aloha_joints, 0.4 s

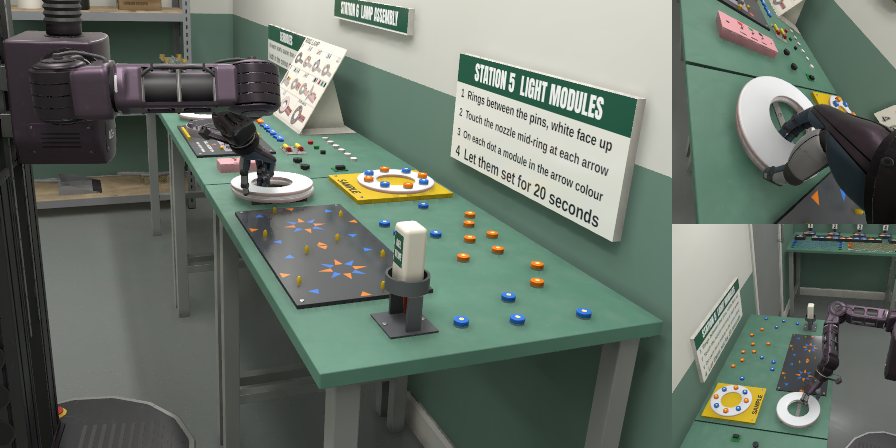R joints 93 2 -112 107 48 -51 75, 400 175 816, 0 0 -100, 64 77 0, 43, tips 13 10 105, 19 66 106, 5 65 105, -8 34 49, -18 34 44. Torso joints 578. Base. Camera 311 -1410 1303, 16 93 -34, 99 -16 4
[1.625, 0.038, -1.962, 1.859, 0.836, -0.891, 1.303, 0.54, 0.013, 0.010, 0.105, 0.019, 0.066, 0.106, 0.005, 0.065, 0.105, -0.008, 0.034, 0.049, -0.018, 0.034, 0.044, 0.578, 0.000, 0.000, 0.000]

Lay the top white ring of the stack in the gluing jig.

[1.708, 0.186, -1.969, 1.979, 0.882, -0.856, 1.259, 0.35, 0.014, 0.029, 0.102, 0.019, 0.057, 0.104, 0.005, 0.057, 0.103, -0.008, 0.035, 0.048, -0.018, 0.035, 0.043, 0.580, 0.000, 0.000, 0.000]
